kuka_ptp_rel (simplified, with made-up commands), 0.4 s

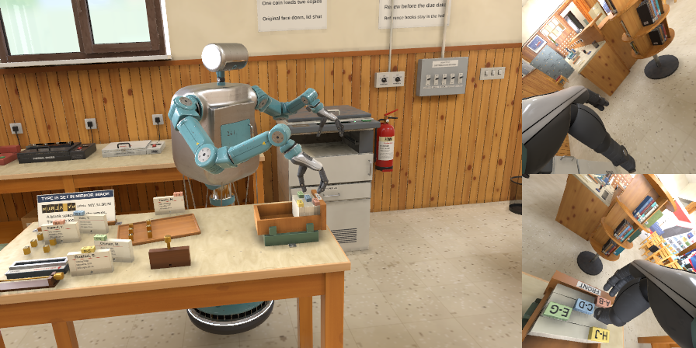R joints 59 20 -31 75 42 -78 -2, 635 -182 175, 0 1 -100, 90 43 0, 35, tips 15 22 124, 21 72 126, 4 72 125. L joints -29 62 47 136 49 -90 51, 345 470 219, 0 0 -100, -85 -52 0, 96, tips 15 12 123, 21 -106 124, 4 -106 125. Torso joints 346. Base. Camera 1306 -1275 631, -61 74 -30, 78 62 -5

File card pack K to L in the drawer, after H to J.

R: PTP_REL {A1 0.25, A2 -0.49, A3 -0.30, A4 -0.20, A5 -1.03, A6 -0.06, A7 1.32}
R: GRIP(36.3)
L: PTP_REL {A1 0.00, A2 0.00, A3 -0.02, A4 -0.07, A5 0.00, A6 0.05, A7 -0.04}
